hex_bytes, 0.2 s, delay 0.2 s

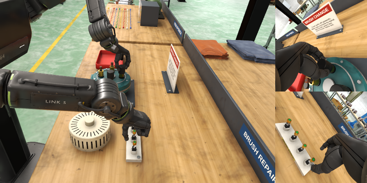R 27 461 441, 0 100 0, 91 0 42, 30, tips 13 10 105, 12 69 105, 5 37 62, -9 33 56, -18 33 50. L -39 419 799, 0 100 0, -74 0 -68, 23, tips 13 -20 104, 20 -56 105, 5 -56 105, -9 -36 47, -18 -35 43. Base. Camera 1435, 4 56 83, 100 -7 0

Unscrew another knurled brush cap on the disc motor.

7FE8038028008008009E48008008008008008008008008008008008008008008008018027F58117FB8A2B587E189A82780F7B280F8037A981C800800800800800800800800800
